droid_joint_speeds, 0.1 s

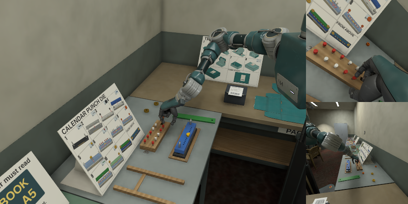R joints 58 70 -95 114 22 -63 98, 468 -302 874, 0 1 -100, 89 -46 0, 16, tips 15 25 124, 15 68 125, 6 44 74, -10 41 66, -21 39 59. Torso joints 793. Base. Camera 676 831 1632, -10 -87 -49, -99 12 0

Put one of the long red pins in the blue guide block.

[-0.09, -0.09, 0.00, -0.31, -0.04, 0.22, -0.03, 0.87, 0.000, 0.000, 0.000, 0.000, 0.000, 0.000, -0.010, 0.001, 0.008, 0.000, 0.000, 0.000, 0.000, 0.000, 0.000, 0.000, 0.000, 0.000, 0.00]
